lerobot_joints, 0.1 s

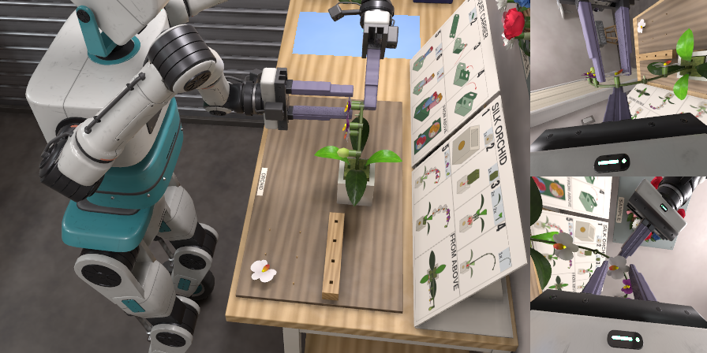R joints 136 -10 -128 122 39 -95 -124, 520 14 328, 100 2 2, -2 -2 100, 49. L joints 95 34 -80 70 138 -67 33, 566 17 326, 1 -87 -50, 0 50 -87, 0. Torso joints 381. Base. Camera 549 -896 1149, -15 64 -75, 99 16 -6
{"right_j1.pos": 135.8, "right_j2.pos": -10.1, "right_j3.pos": -127.7, "right_j4.pos": 122.1, "right_j5.pos": 38.7, "right_j6.pos": -94.6, "right_j7.pos": -123.7, "right_grip.pos": 38, "left_j1.pos": 95.4, "left_j2.pos": 33.7, "left_j3.pos": -79.8, "left_j4.pos": 69.7, "left_j5.pos": 138.2, "left_j6.pos": -67.5, "left_j7.pos": 32.8, "left_grip.pos": 0, "t1.pos": 380.5, "forward.pos": 0.0, "left.pos": 0.0, "turn_left.pos": 0.0}

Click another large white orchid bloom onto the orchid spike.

{"right_j1.pos": 135.8, "right_j2.pos": -10.0, "right_j3.pos": -127.8, "right_j4.pos": 121.9, "right_j5.pos": 38.6, "right_j6.pos": -94.4, "right_j7.pos": -123.8, "right_grip.pos": 50, "left_j1.pos": 95.1, "left_j2.pos": 33.7, "left_j3.pos": -79.5, "left_j4.pos": 69.5, "left_j5.pos": 138.4, "left_j6.pos": -67.6, "left_j7.pos": 32.8, "left_grip.pos": 0, "t1.pos": 380.5, "forward.pos": 0.0, "left.pos": 0.0, "turn_left.pos": 0.0}
